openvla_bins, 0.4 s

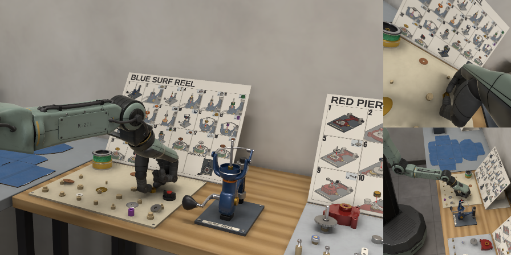R -99 165 1091, -5 97 25, 59 -18 79, 3, tips 22 39 128, 24 71 130, 8 52 88, -13 49 78. Base. Camera 440, 5 -97 -25

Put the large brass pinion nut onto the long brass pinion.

128 123 127 128 128 128 1 128 129 128 129 127 128 128 128 125 128 128 126 128 128 128
